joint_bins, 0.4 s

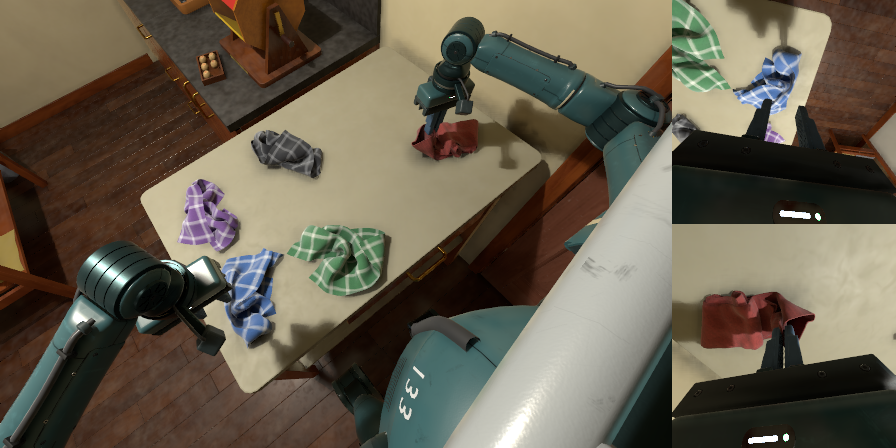R joints 64 58 -57 87 81 -97 36, 497 -356 912, 1 10 -99, 19 98 10, 5. L joints 85 60 -68 125 93 -104 65, 377 232 1014, 10 0 -99, 0 100 0, 35. Torso joints 366. Base. Camera 153 85 1505, 41 -17 -90, -56 -83 -9

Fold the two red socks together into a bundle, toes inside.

126 138 133 123 135 128 114 16 128 128 128 128 128 128 128 80 128 128 128 128
